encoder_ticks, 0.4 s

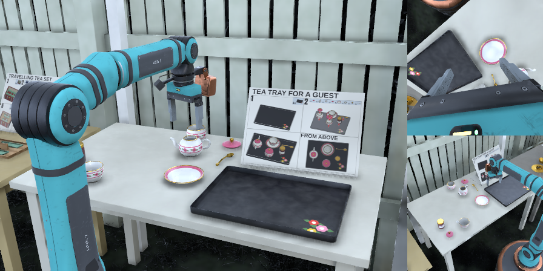R joints -26 -6 98 -1 88 18, 543 235 255, 0 -1 -100, -15 99 -1, 107. Camera -222 -854 720, 57 74 -36, 78 -62 -4
1750,1983,3162,2041,3048,2251,107

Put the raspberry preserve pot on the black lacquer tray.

1614,2017,3142,2047,3030,2239,101
